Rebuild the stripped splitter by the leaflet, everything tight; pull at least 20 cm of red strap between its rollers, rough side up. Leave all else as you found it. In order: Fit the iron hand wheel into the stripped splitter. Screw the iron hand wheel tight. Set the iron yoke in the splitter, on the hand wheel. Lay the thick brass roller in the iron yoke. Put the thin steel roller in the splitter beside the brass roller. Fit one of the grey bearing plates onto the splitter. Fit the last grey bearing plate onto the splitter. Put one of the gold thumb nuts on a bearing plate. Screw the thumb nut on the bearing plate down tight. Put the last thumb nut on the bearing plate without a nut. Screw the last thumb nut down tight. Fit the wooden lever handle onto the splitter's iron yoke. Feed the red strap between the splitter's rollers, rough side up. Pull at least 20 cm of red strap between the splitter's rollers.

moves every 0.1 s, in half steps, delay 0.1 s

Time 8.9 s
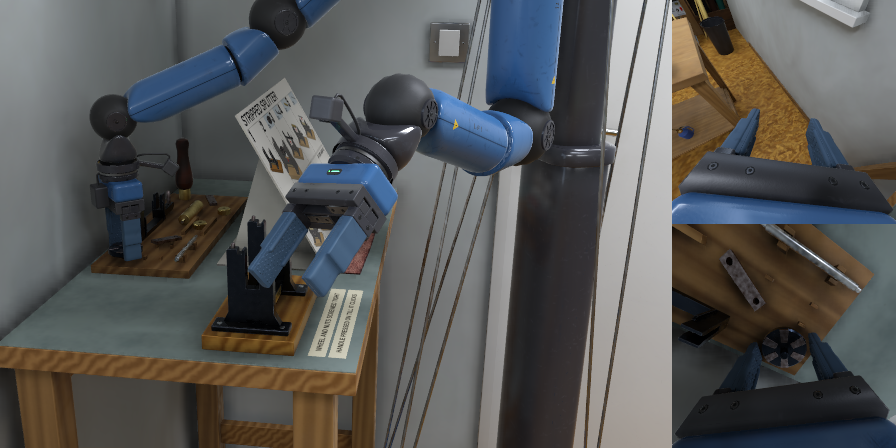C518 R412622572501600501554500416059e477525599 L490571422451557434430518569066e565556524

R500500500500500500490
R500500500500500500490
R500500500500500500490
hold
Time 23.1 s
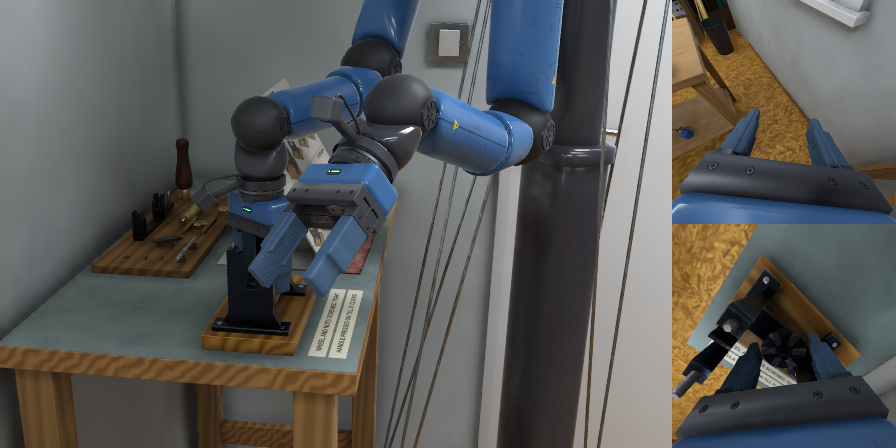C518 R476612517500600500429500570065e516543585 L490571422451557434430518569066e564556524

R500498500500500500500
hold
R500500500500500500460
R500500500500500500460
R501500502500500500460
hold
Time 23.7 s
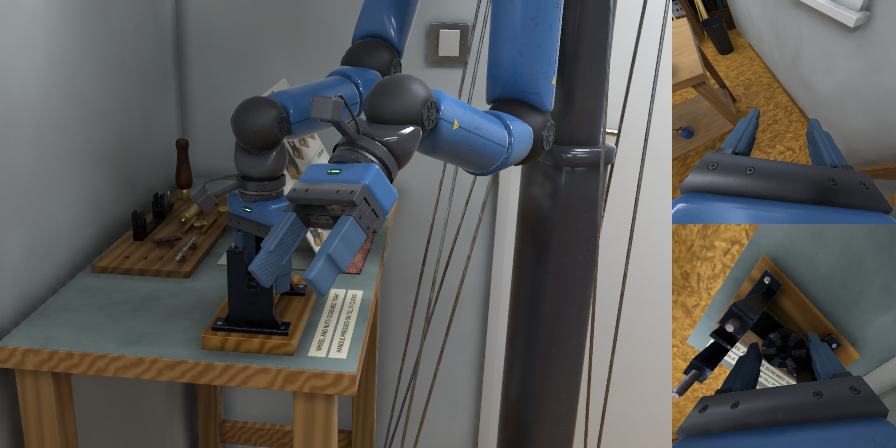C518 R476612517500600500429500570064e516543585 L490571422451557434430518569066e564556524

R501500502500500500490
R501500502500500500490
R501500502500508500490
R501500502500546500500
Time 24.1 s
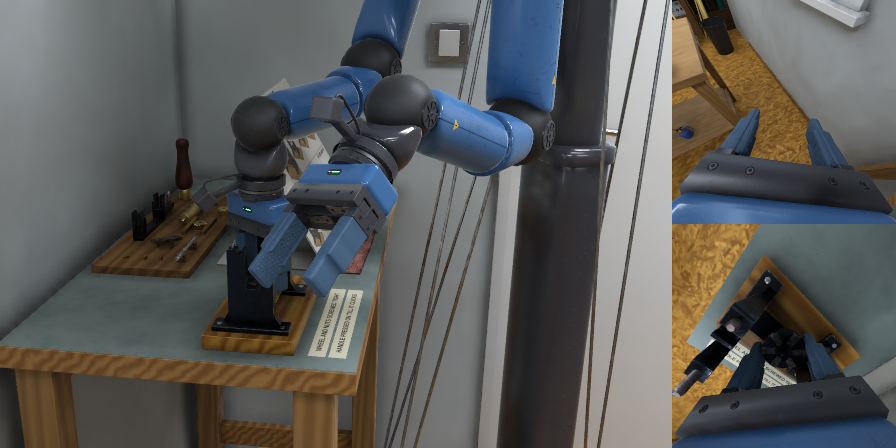C518 R476612516500600500429500571055e516543585 L490571422451557434430518569066e565556524

R501500502500588500500
R501500502500606500500
R501500502500608500500
R501500502500608500500
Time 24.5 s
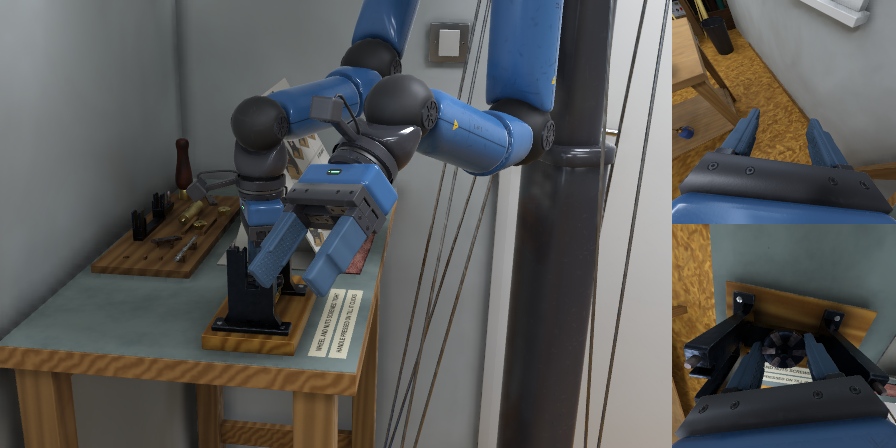C518 R476612517500600500487500599055e516543585 L490571422451557434430518569066e564556524

R500500500500608500500
R502500499500608500500
R502500499500608500500
R500500500500610500500
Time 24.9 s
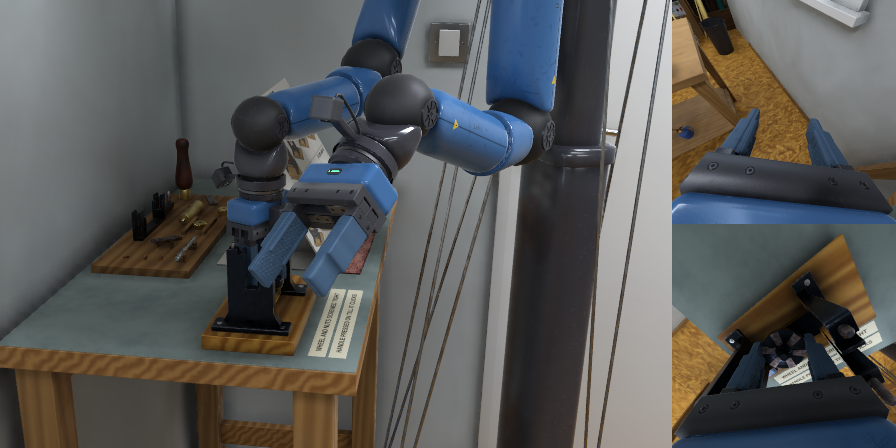C518 R476612517500600500564500577055e516543585 L490571422451557434430518569066e564556524

R500500500500610500500
R500500500500608500500
R500500500500608500500
R499500498500610500500
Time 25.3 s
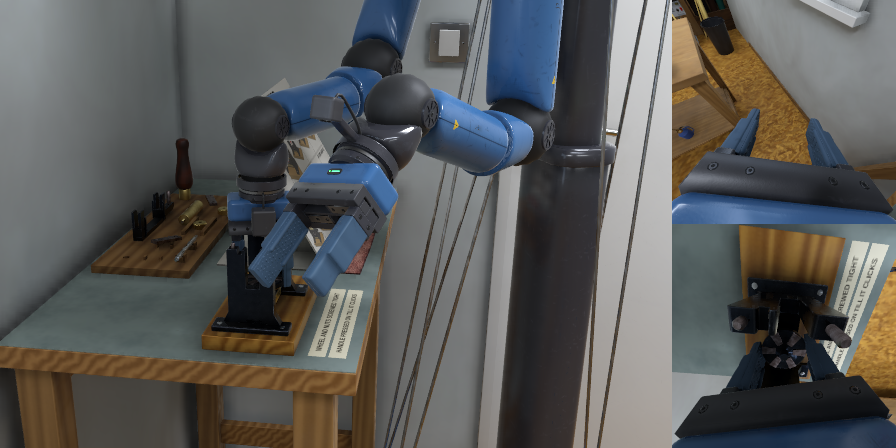C518 R476612517500600500600500504055e516544585 L490571422451557434430518569066e564556524

R499500498500610500500
R499500498500608500500
R499500498500608500500
R498500499500608500500
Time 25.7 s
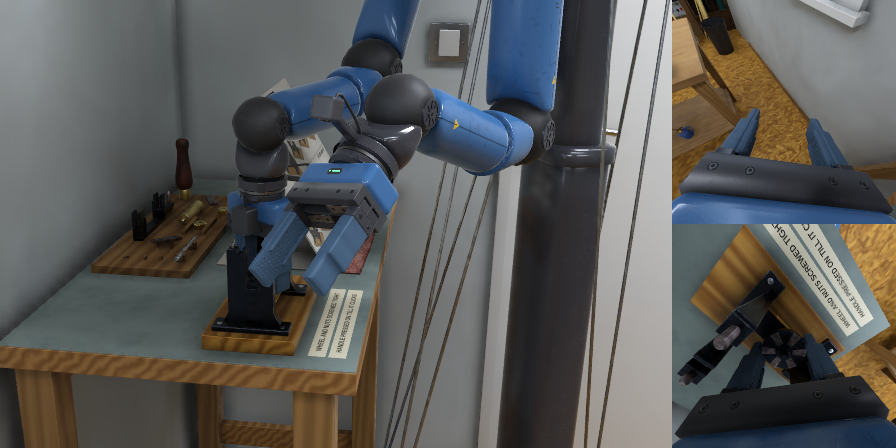C518 R476612517500600500570500429055e516543585 L490571423451557434430518569066e565556524

R498500499500610500500
R498500501500610500500
R498500501500608500500
R498500501500608500500
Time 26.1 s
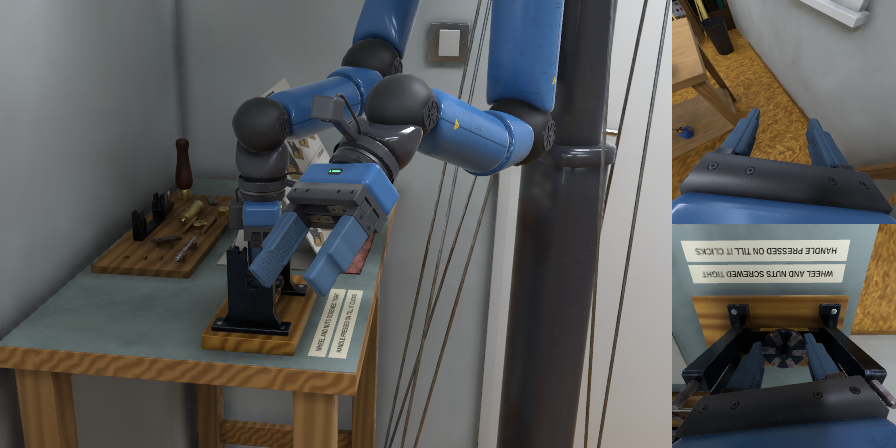C518 R476612517500600500494500400055e516543585 L490571422451557434430518569066e565556524

R498500501500608500500
R498500501500610500500
R498500501500610500500
R498500501500608500500
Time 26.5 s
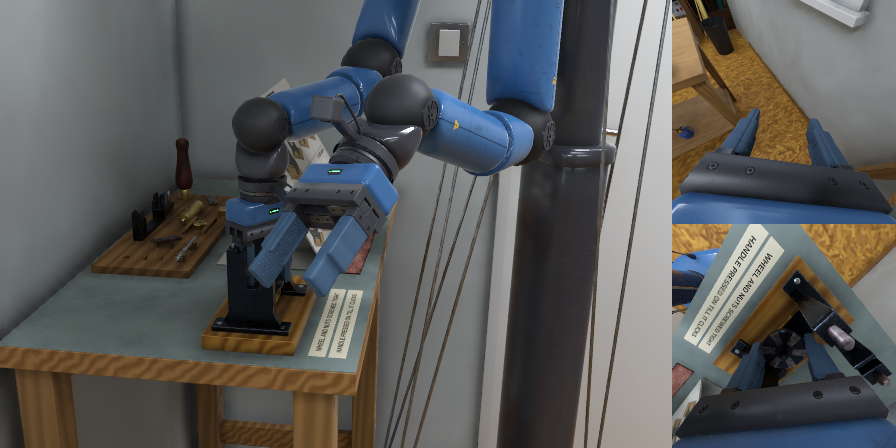C518 R476612516500600500422500437055e516543585 L490571422451557434430518569066e565556524

R499500502500608500500
R499500502500610500500
R499500502500602500500
R501500502500562500500
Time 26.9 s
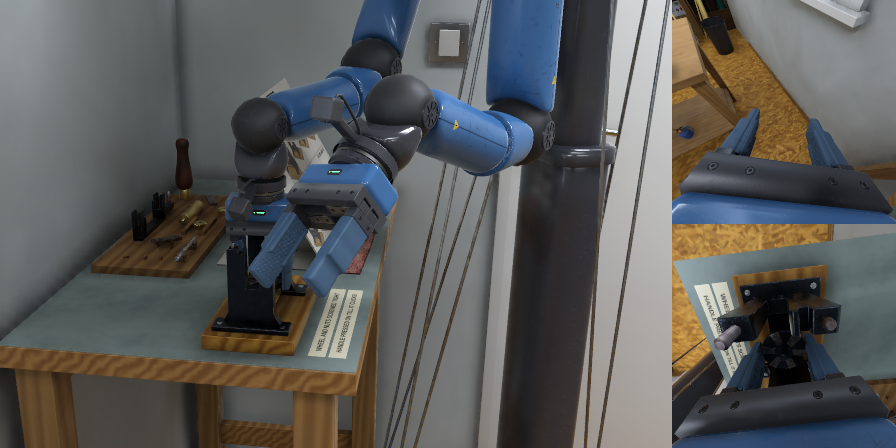C518 R476612516500600500401500515055e516543585 L490571422451557434430518569066e564556524

R501500502500520500500
hold
hold
R501500502500500500510
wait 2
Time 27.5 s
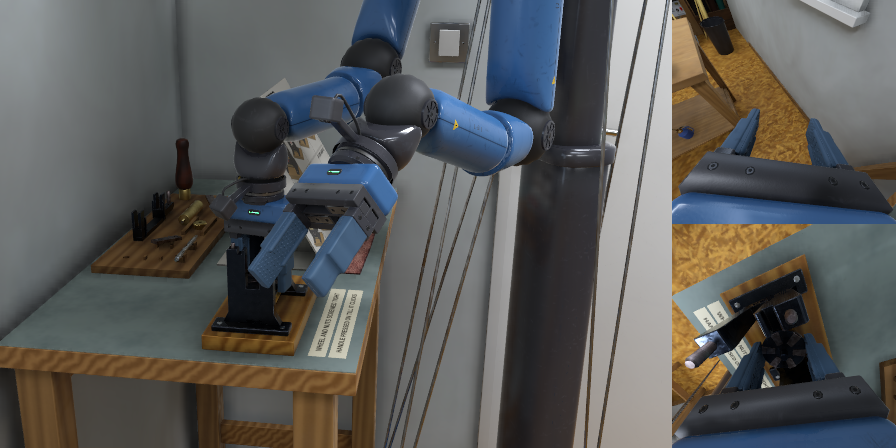C518 R476612516500600500406500533055e516543585 L490571422451557434430518569066e564556524

hold
R500498500498476501500
R500498500498436501500
R500500500500408500500
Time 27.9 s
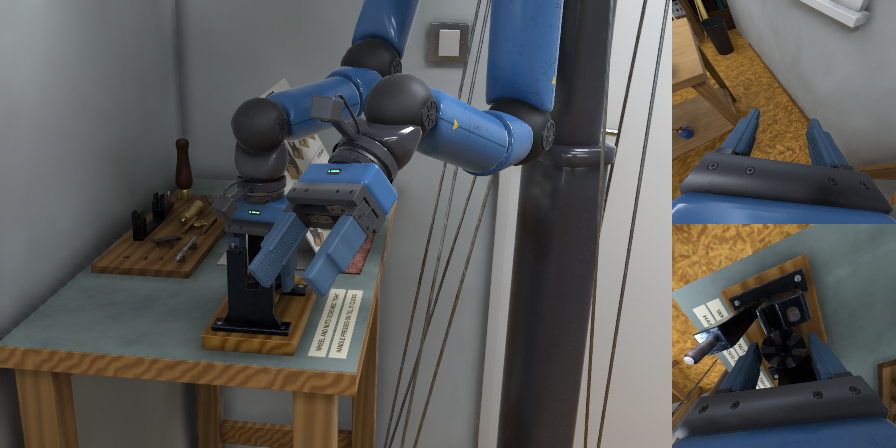C518 R476612517500600500403500526065e516544585 L490571422451557434430518569066e564556524

R499500498500400500500
R499498498500398500500
R500498500500398500500
R501500502500398500500
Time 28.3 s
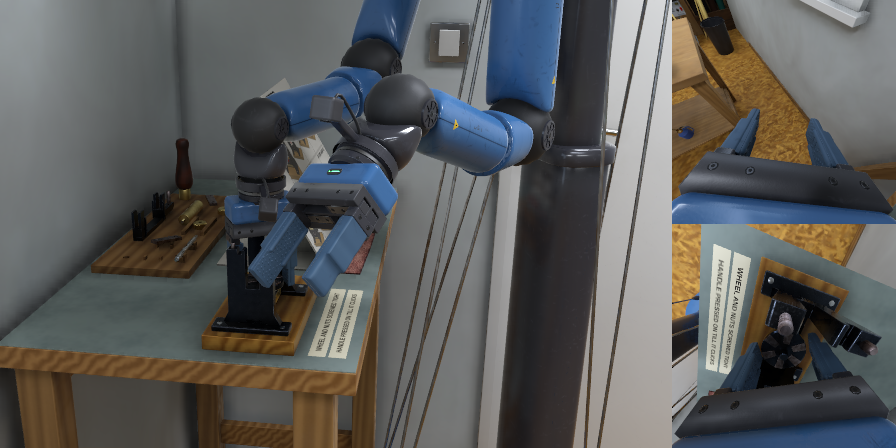C518 R476612516500600500411500454065e516543585 L490571422451557434430518569066e564556524

R501500502500398500500
R500500500500398500500
R500500500500400500500
R500500500500400500500
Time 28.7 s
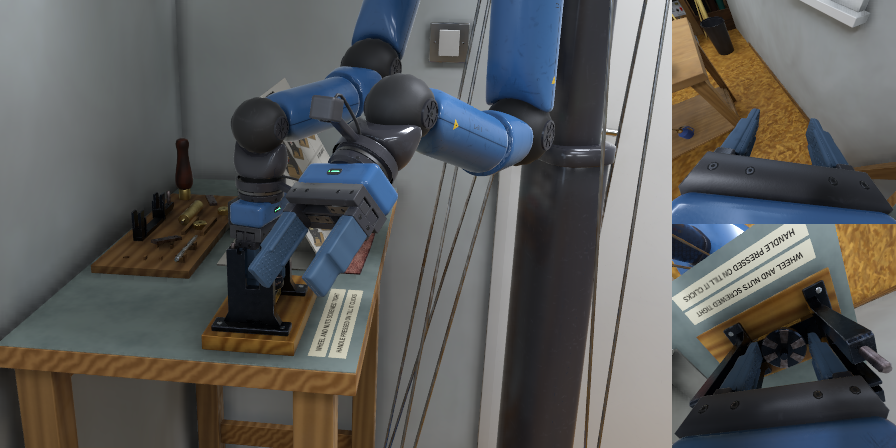C518 R476612517500600500469500405065e516543585 L490571422451557434430518569066e564556524

R500500500500398500500
R500498500500398500500
R500498500500398500500
R501500502500398500500
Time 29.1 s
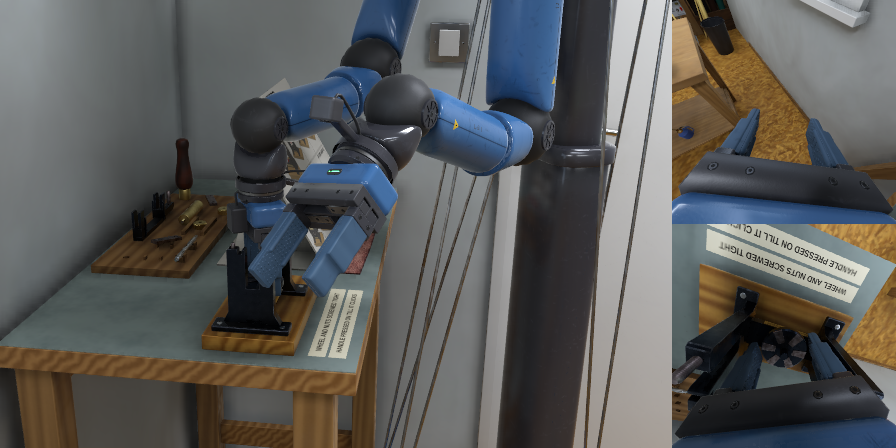C518 R476612517500600500545500411065e516543585 L490571422451557434430518569066e564556524

R501500502500398500500
R500500500500400500500
R500500500500400500500
R502500499500398500500
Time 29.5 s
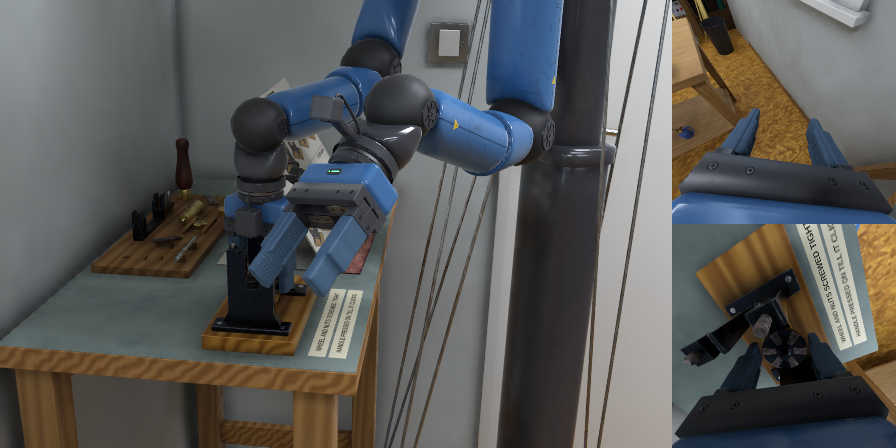C518 R476613517500600500595500468065e516543585 L490571422451557434430518569066e564556524

R502500499500398500500
R500498500500398500500
R500498500500398500500
R500500500500400500500
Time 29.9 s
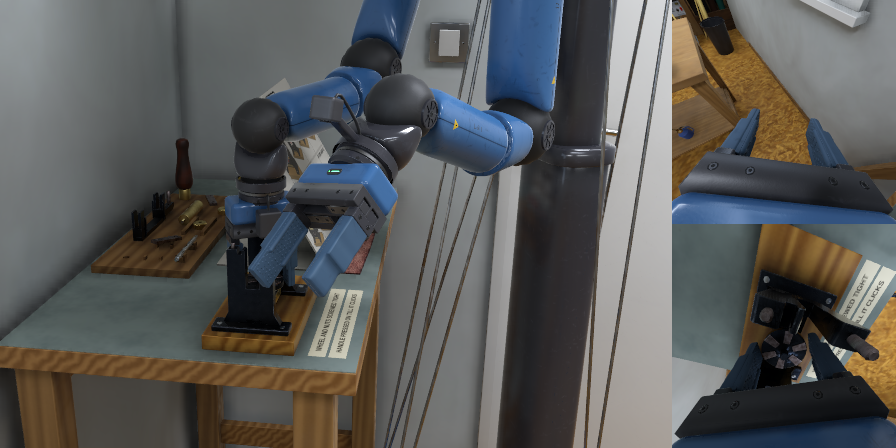C518 R476612517500600500590500544065e516543585 L490571422451557434430518569066e564556524

R500500500500400500500
R500500500500398500500
R500498500498398501500
R500498500498398501500
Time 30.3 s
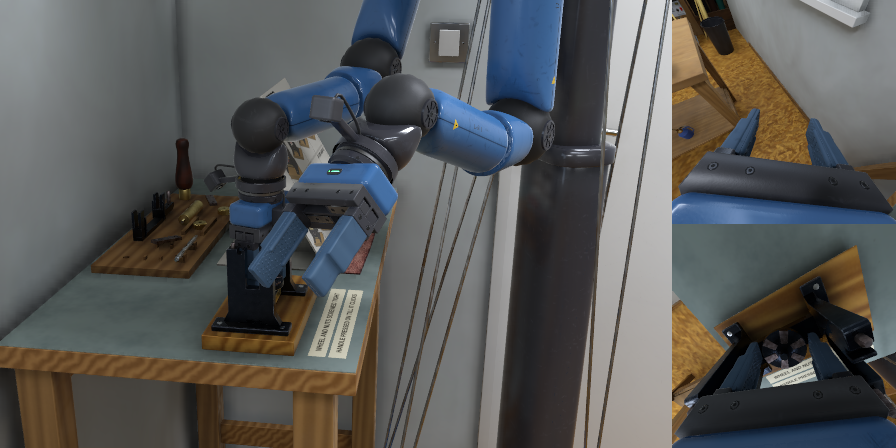C518 R476613517500600501533500594065e516543585 L490571422451557434430518569066e564556524

R501500502500398500500
R501500502500400500500
R500500500500400500500
R500500500500422500500
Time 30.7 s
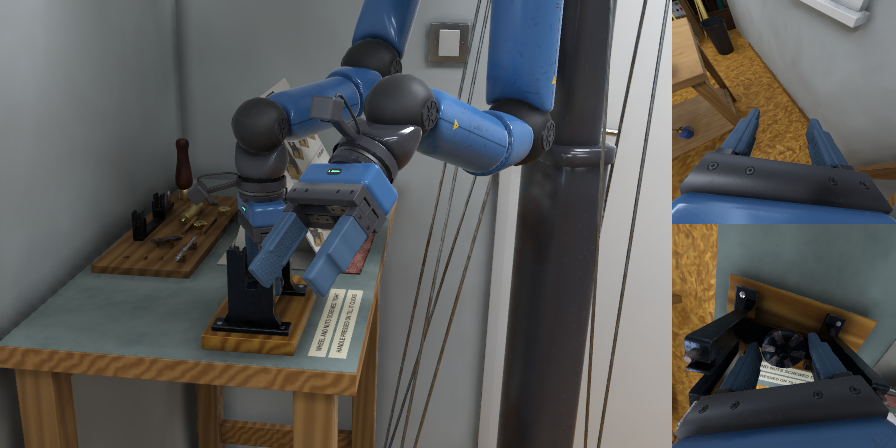C518 R476612517500600500458500591065e516543585 L490571422451557434430518569066e564556524

R500498500500462500500
hold
R500500500
hold
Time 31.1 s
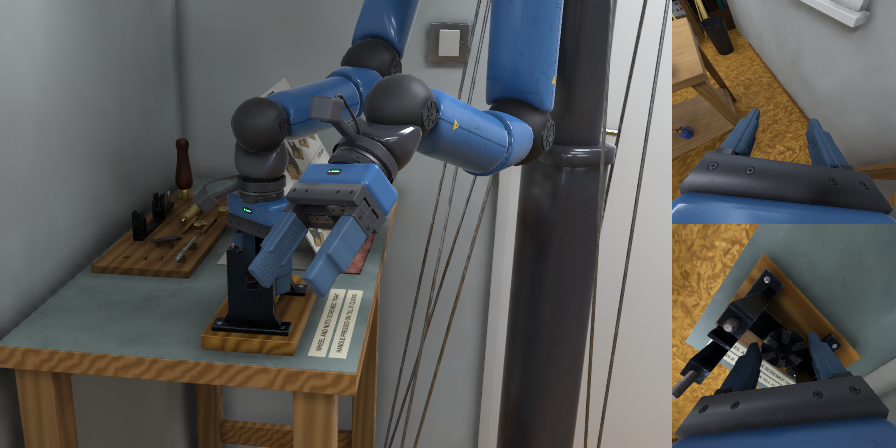C518 R476612517500600500428500570065e516543585 L490571422451557434430518569066e564556524

R500500500500500500460
R500500500500500500460
R500500500500500500460
hold
R501498502500502500490
R500498500500502500490
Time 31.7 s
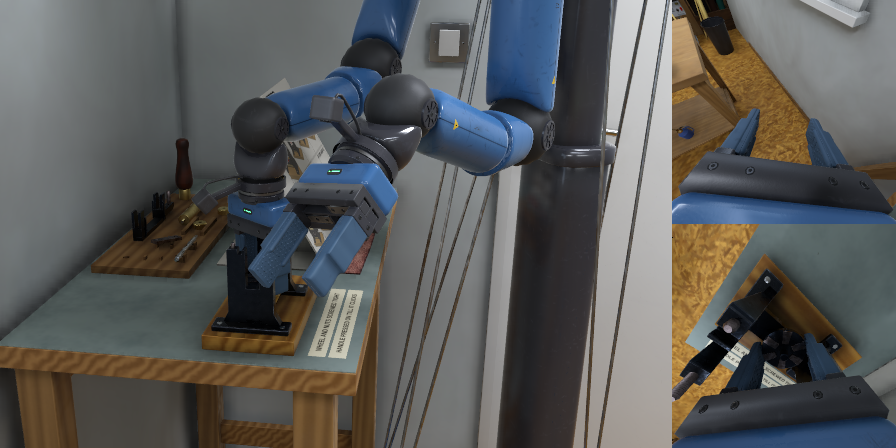C518 R476613517500600500428500570056e516543585 L490571422451557434430518569066e565556524

R500498500500524500490
R500500500500568500500
R500500500500600500500
R500500500500608500500
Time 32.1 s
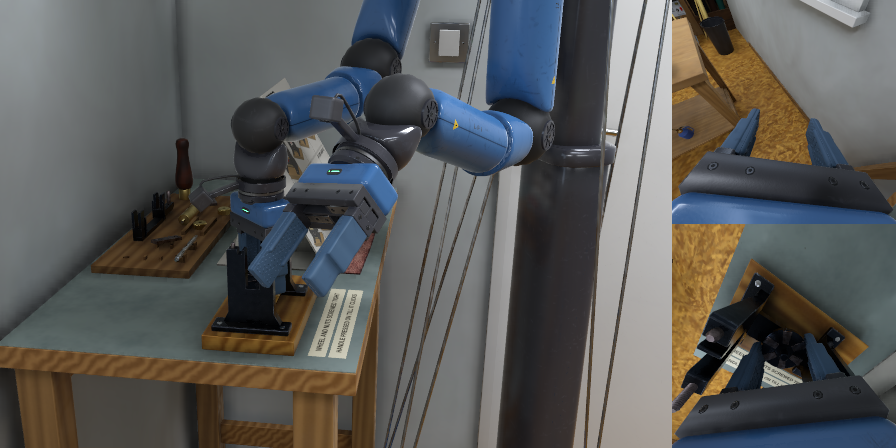C518 R476613517500600500448500585056e516543585 L490571422451557434430518569066e564556524

R500500500500608500500
R500500500500608500500
R500500500500608500500
R500500500500608500500
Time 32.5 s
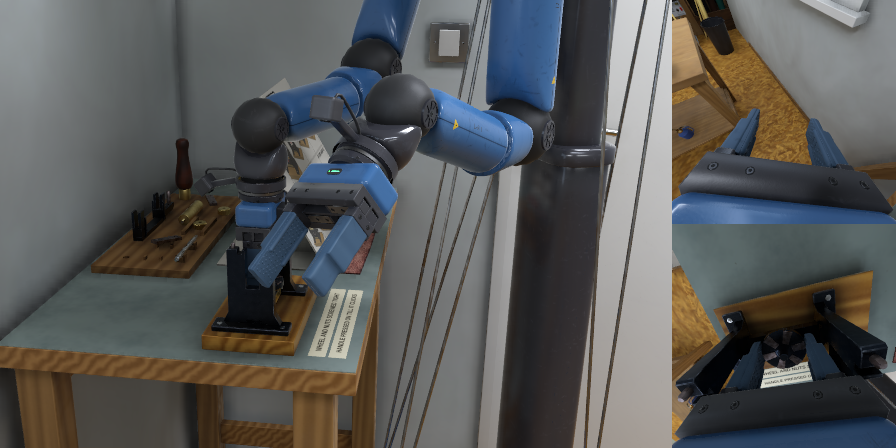C518 R476613517500600500528500596056e516543585 L490571422451557434430518569066e564556524

R500500500500608500500
R500500500500610500500
R500500500500610500500
R500500500500608500500
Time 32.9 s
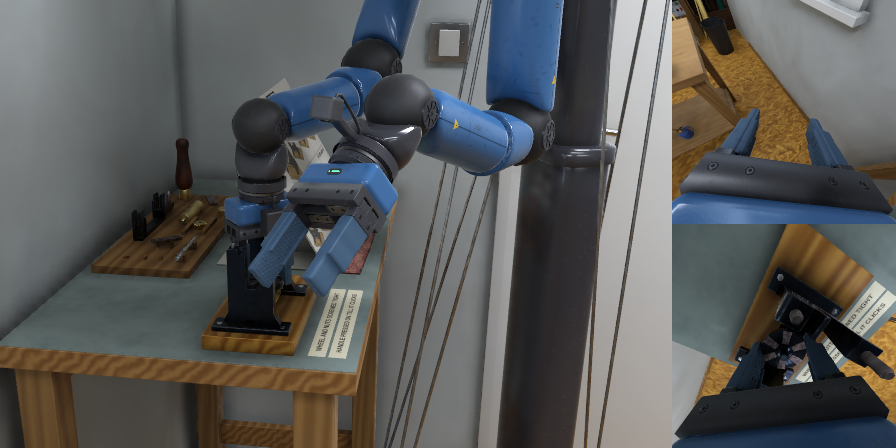C518 R476613517500600500590500544056e516543585 L490571422451557434430518569066e565556524

R500500500500608500500
R500500500500610500500
R500500500500608500500
R500500500500608500500
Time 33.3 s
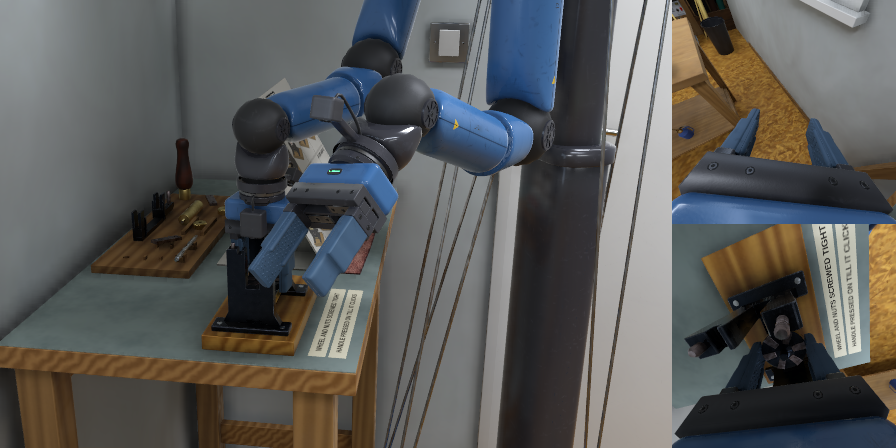C518 R476613517500600500593500463056e516543585 L490571422451557434430518569066e565556524

R500500500499610498500
R500500500499610498500
R500500500500608500500
R498500501500608500500
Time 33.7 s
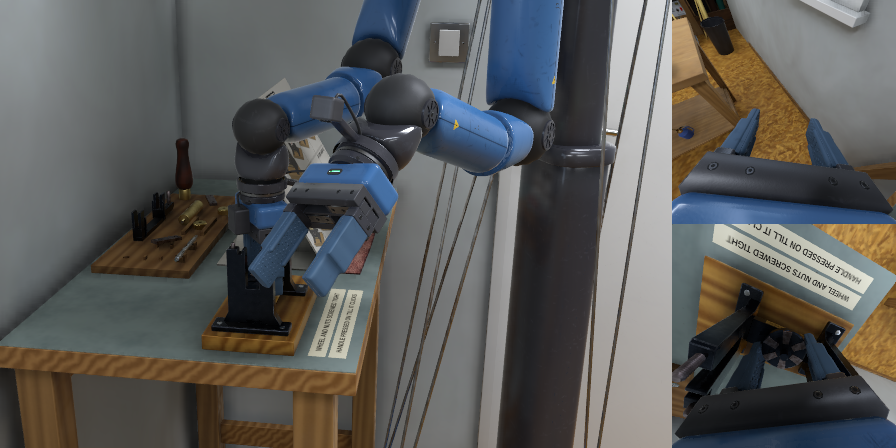C518 R476613517500600500535500406056e516543585 L490571422451557434430518569066e565556524

R498500501500610500500
R498500501500608500500
R498500501500608500500
R498500501500610500500
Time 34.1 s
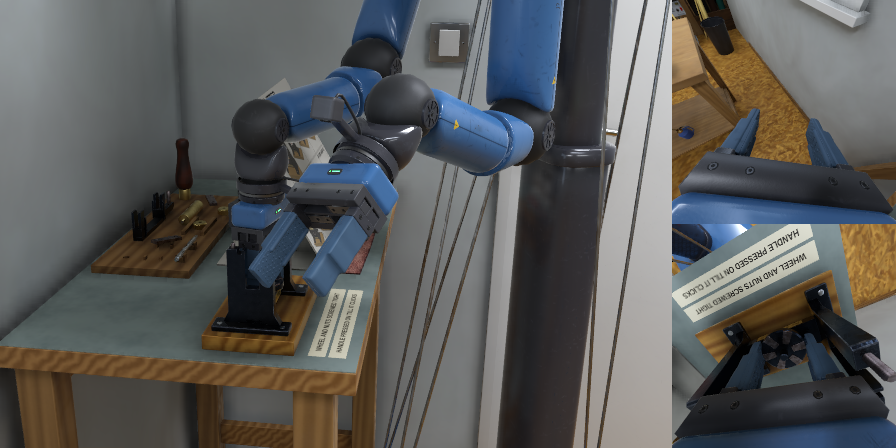C518 R476613517500600500455500411056e516543585 L490571422451557434430518569066e565556524

R498500501500610500500
R498500501500608500500
R498500501500608500500
R498500501500608500500
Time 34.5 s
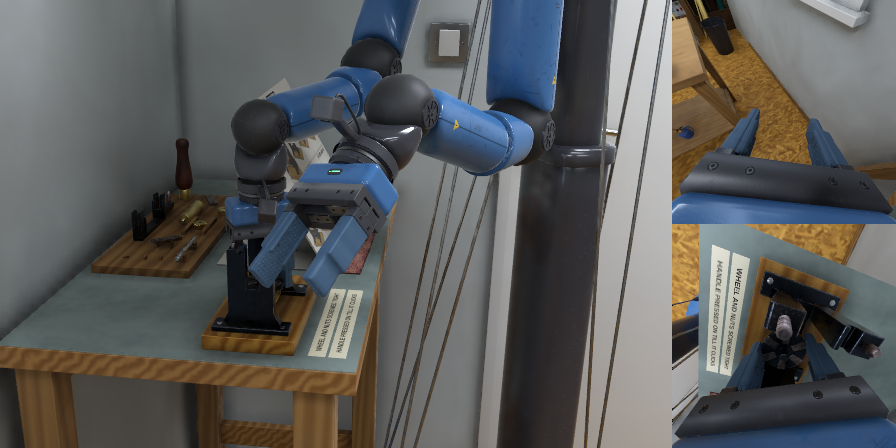C518 R476613516500600500403500474056e516543585 L490571422451557434430518569066e565556524

R501500502500584500500
R501498502500540500500
R501498502500510500500
hold
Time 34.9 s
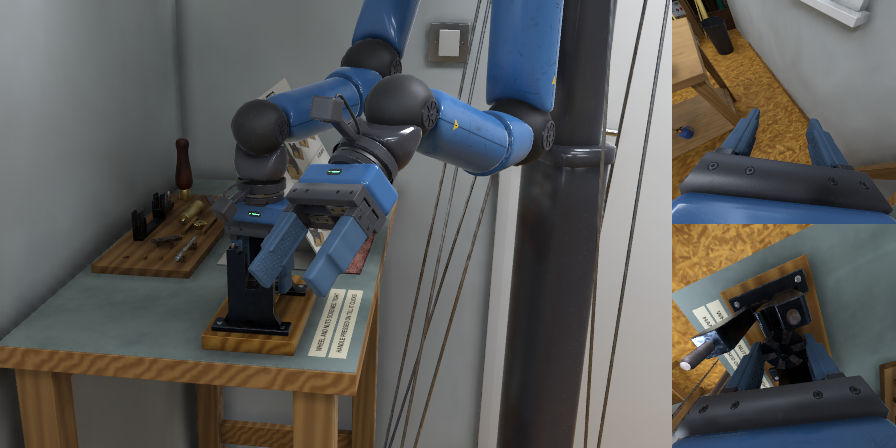C518 R476613516500600500405500532056e516543585 L490571422451557434430518569066e564556524

hold
R500498500500500500510
R500498500500500500509
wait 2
R501500502500476500500
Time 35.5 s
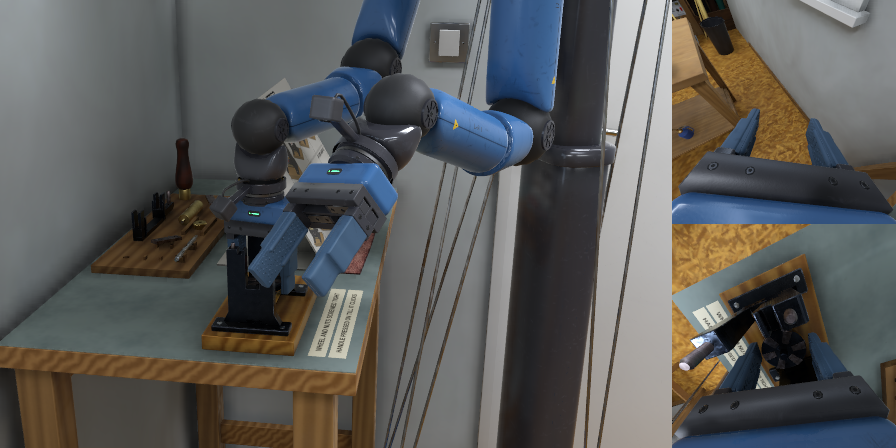C518 R476613517500600500405500533066e516543585 L490571422451557434430518569066e564556524

R501500502500436500500
R500500500500410500500
R500500500500400500500
R500500500500398500500
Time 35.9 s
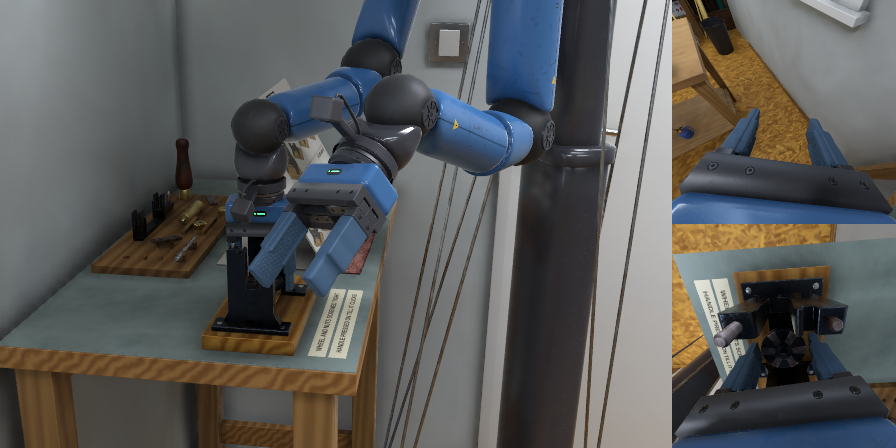C518 R476613517500600500400500492065e516543585 L490571422451557434430518569066e564556524

R500500500500400500500
R500500500500400500500
R500500500500400500500
R500498500500400500500
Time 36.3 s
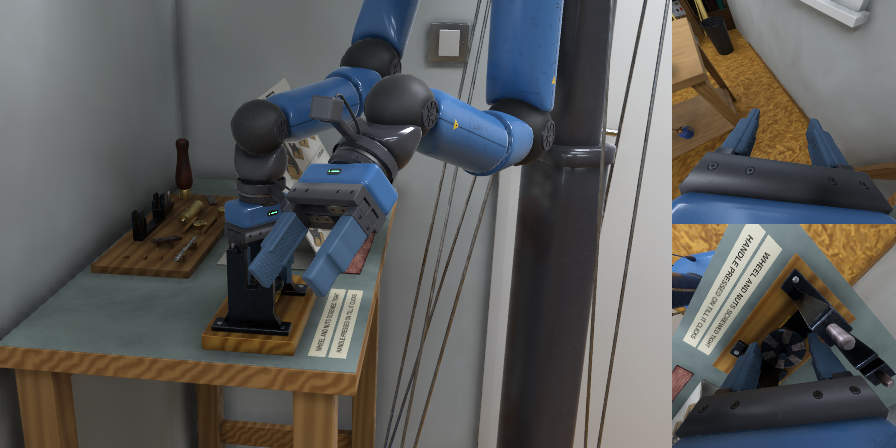C518 R476613517500600500435500424065e516543585 L490571422451557434430518569066e564556524

R500498500500400500500
R502500499500400500500
R502500501500400500500
R501500502500400500500
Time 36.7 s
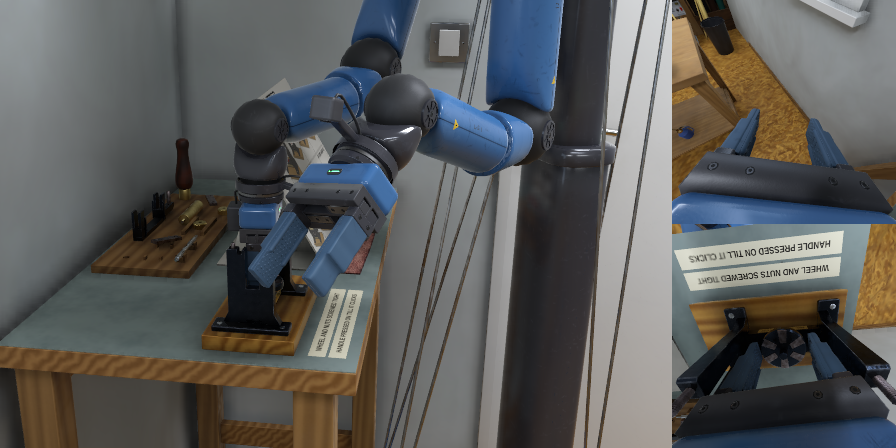C518 R476613517500600500505500400065e516543585 L490571422451557434430518569066e564556524

R500500500500400500500
R500498500500422500500
R500498500500462500500
hold
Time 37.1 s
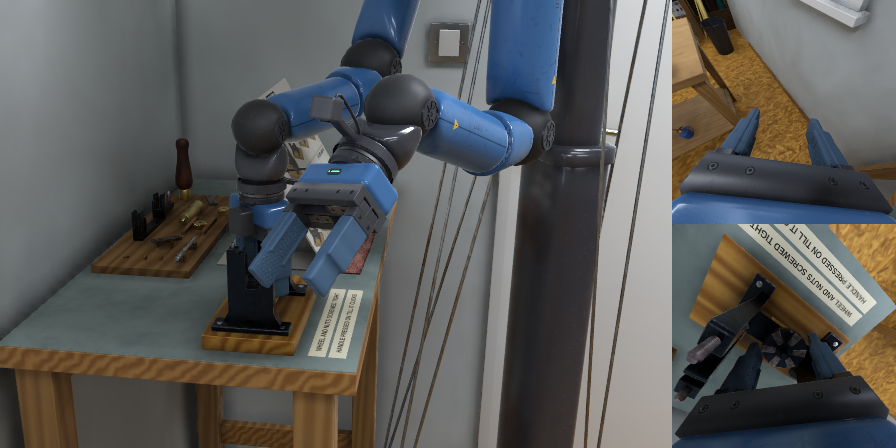C518 R476613517500600500569500427065e516543585 L490571422451557434430518569066e564556524

hold
hold
R500500500500502500460
R500500500500500500460
R500500500500500500460
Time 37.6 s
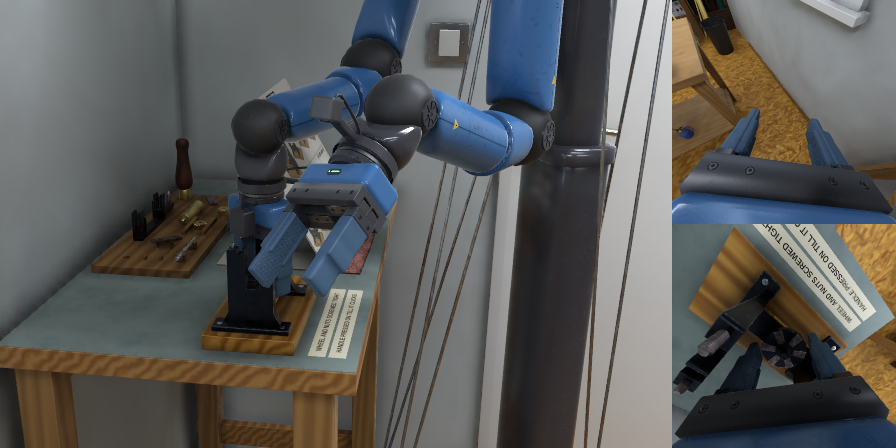C518 R476613517500600500571500430065e516543585 L490571422451557434430518569066e564556524

hold
R500498500500500500460
R500498500500500500490
R500498500500524500490
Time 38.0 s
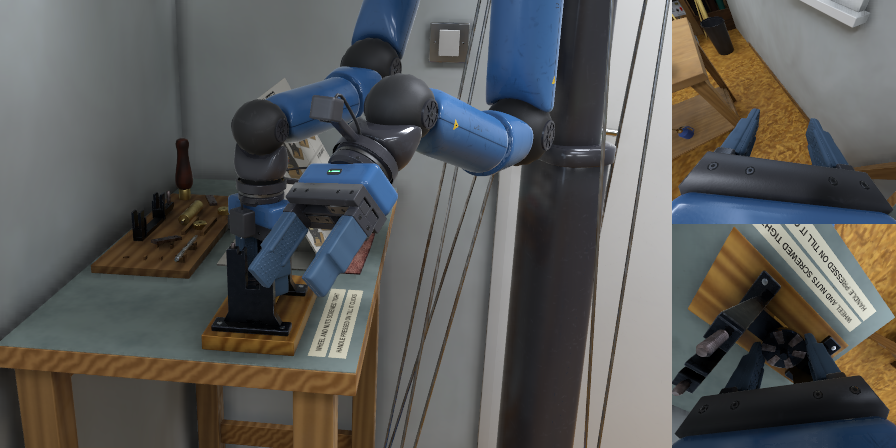C518 R476613517500600500571500430057e516543585 L490571422451557434430518569066e565556524

R500500500500564500490
R500500500500590500500
R500500500500598500500
R500500500500600500500
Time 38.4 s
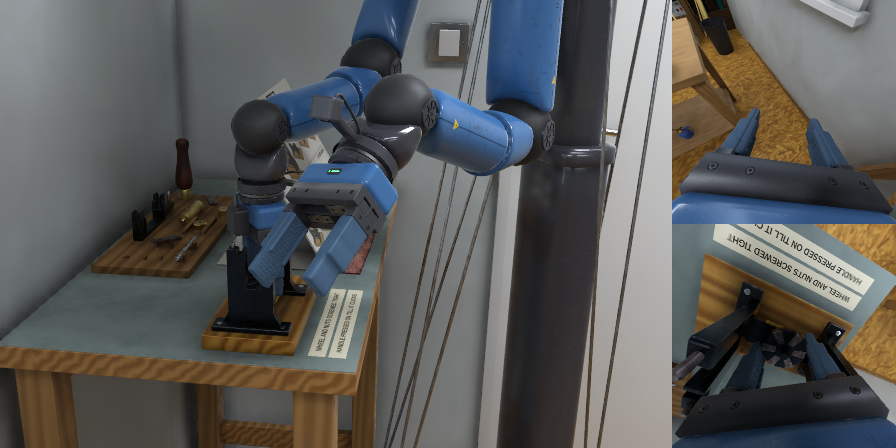C518 R476613517500600500537500407057e516543585 L490571422451557434430518569066e564556524

R500500500500600500500
R500500500500600500500
R500500500500600500500
R500500500500600500500
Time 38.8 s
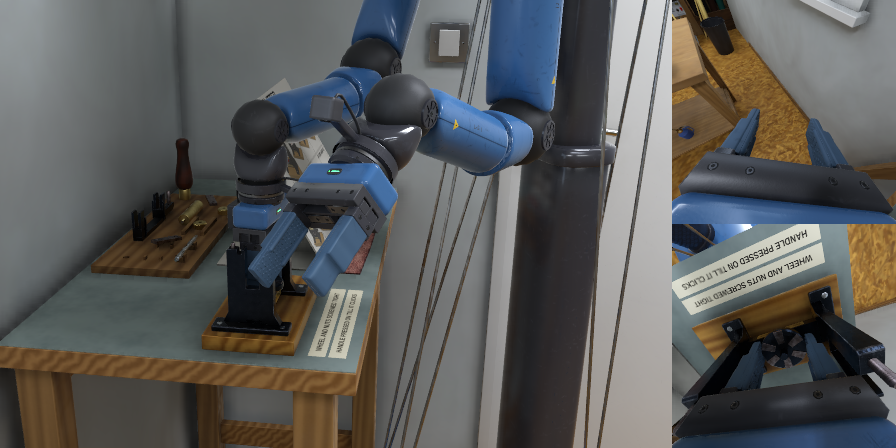C518 R476613517500600500462500407057e516543585 L490571422451557434430518569066e564556524

R500500500500600500500
R500500500500604500500
R500498500500608500490
R501498498500584500490
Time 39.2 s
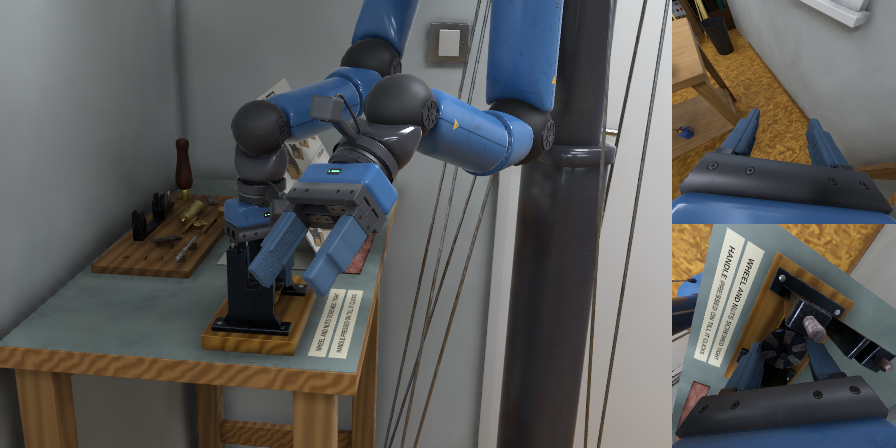C518 R476613517500600500410500456057e516543585 L490571422451557434430518569066e565556524

R500498500500544500490
hold
hold
hold
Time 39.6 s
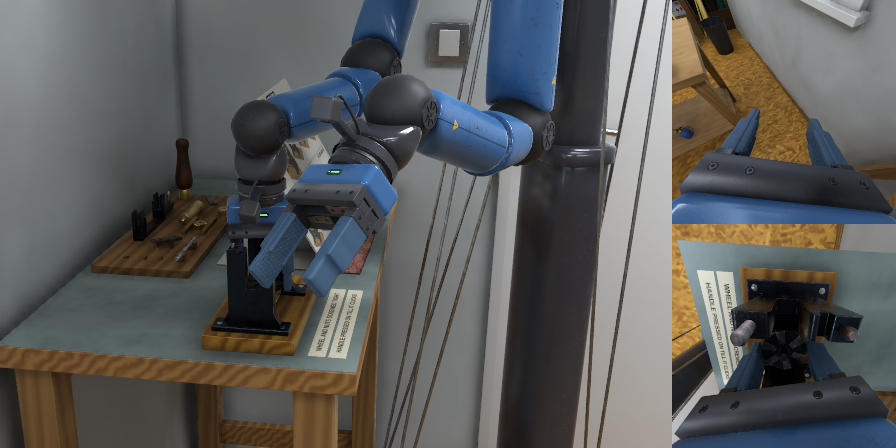C518 R476613516500600500400500490057e516543585 L490571422451557434430518569066e564556524

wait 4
R499498502
hold
hold
R499498502500506500510
R499498502500506500508
hold
hold
hold
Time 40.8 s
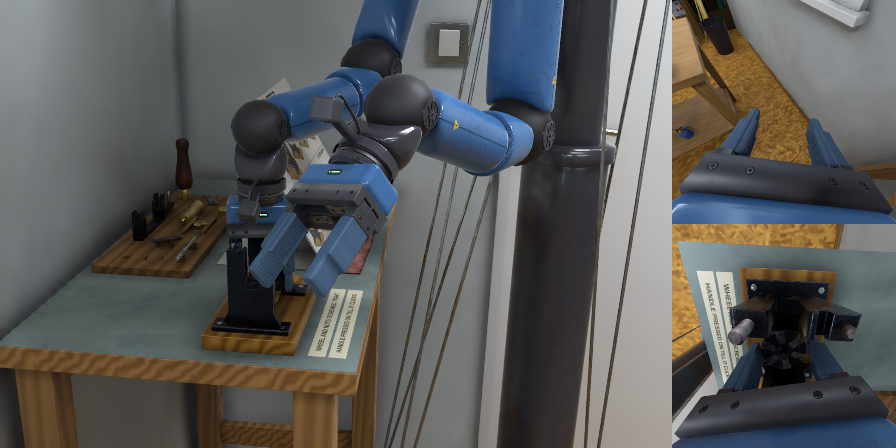C518 R476613517500600500400500491066e516543585 L490571422451557434430518569066e565556524

hold
hold
hold
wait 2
R502500499
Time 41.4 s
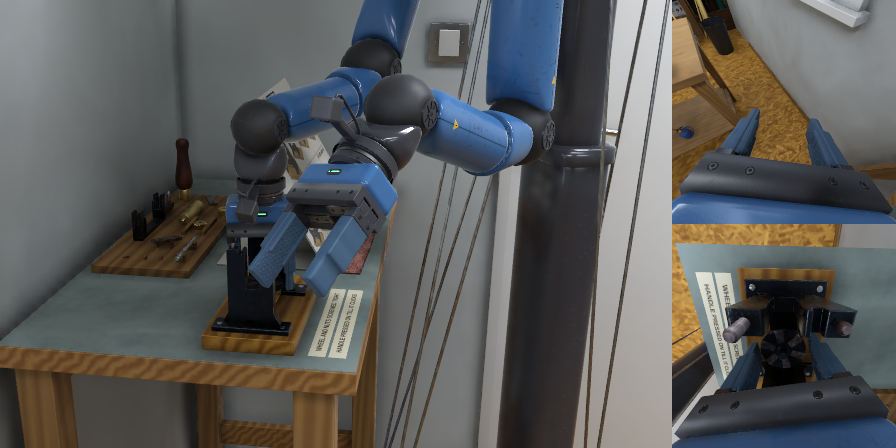C518 R476613517500600500400500493065e516543585 L490571422451557434430518569066e564556524

hold
hold
hold
R499452498
R500406500
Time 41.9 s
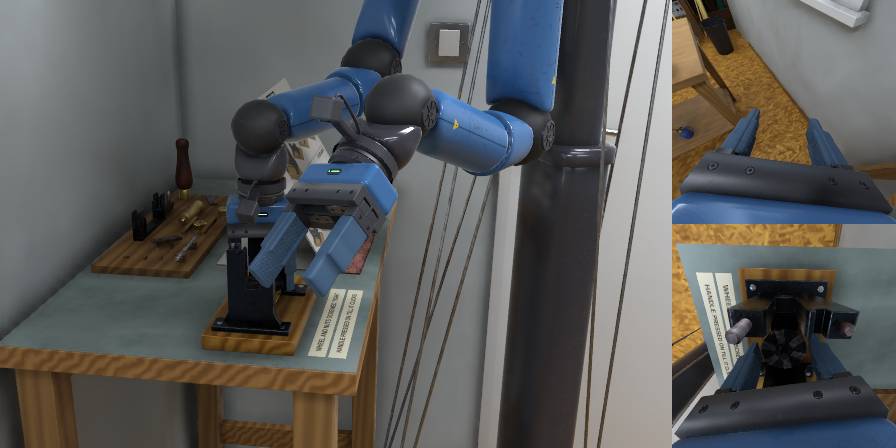C518 R476613517500600500400500493065e516543585 L490571422451557434430518569066e564556524

R499392502497500503500
R493398506493502504500
R481418520493508504500
R465442537495514504500
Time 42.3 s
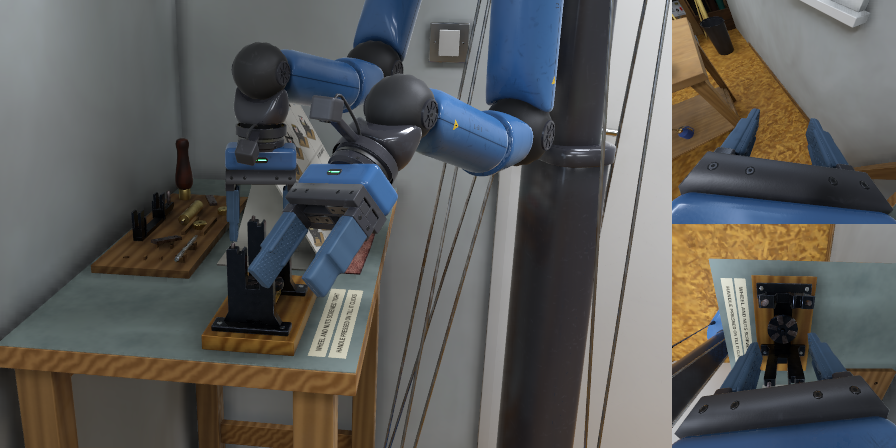C518 R475592517498600496400498494065e517545587 L490571422451557434430518569066e564556524

R445466555496518501500
R432486569499522498500
R426496577499526498500
R424498579499528498500
